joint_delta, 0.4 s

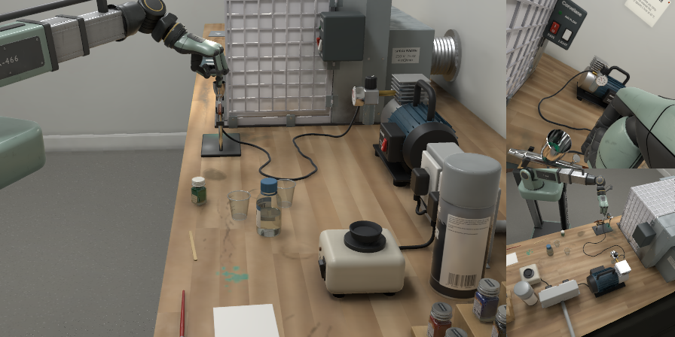R joints -76 94 68 93 -47 -72 73, 333 598 1051, 24 10 -97, 95 17 26, 0, tips 21 45 80, 17 48 125, 6 43 75, -10 40 66. Torso joints 667. Camera 1004 -724 1442, -37 85 -39, 92 40 -1

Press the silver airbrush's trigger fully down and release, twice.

R501479500500495515517500t500500500i499500500m500500500r500500500
